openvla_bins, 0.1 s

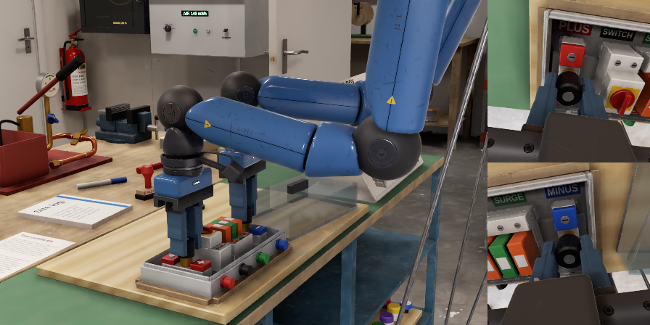R 0 91 1289, 2 97 24, 47 -22 85, 28. L -95 134 1130, 1 97 24, 55 -21 81, 28. Base. Camera 498, -1 -97 -25

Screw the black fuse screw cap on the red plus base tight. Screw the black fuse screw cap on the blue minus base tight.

128 128 128 129 172 139 65 128 128 128 129 172 138 65 128 128 128
